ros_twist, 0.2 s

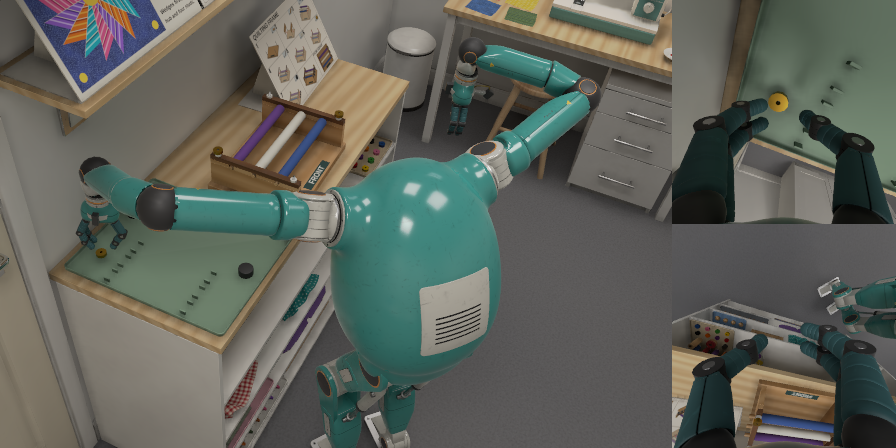R 348 -338 216, 0 1 -100, -87 49 0, 36, tips 0 -27 145, 12 26 147, -12 26 146. L 397 645 56, 3 7 -100, -48 -87 -7, 34, tips 0 26 146, 12 -26 147, -12 -25 147. Base. Camera -943 758 1403, 62 -36 -70, -43 -90 8

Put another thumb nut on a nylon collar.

right_twist: {linear: {x: 0.000, y: 0.000, z: 0.000}, angular: {x: 0.00, y: 0.00, z: 0.00}}
right_gripper: {position: 0.036}
right_thumb: {thumb_x: 0.000, thumb_y: 0.000, thumb_z: 0.000}
right_index: {index_x: 0.000, index_y: 0.000, index_z: 0.000}
right_middle: {middle_x: 0.000, middle_y: 0.000, middle_z: 0.000}
left_twist: {linear: {x: 0.018, y: 0.016, z: 0.007}, angular: {x: -0.16, y: 0.03, z: 1.26}}
left_gripper: {position: 0.034}
left_thumb: {thumb_x: 0.000, thumb_y: 0.000, thumb_z: 0.000}
left_index: {index_x: 0.000, index_y: 0.000, index_z: 0.000}
left_middle: {middle_x: 0.000, middle_y: 0.000, middle_z: 0.000}
cmd_vel: {linear: {x: 0.000, y: 0.000}, angular: {z: 0.00}}
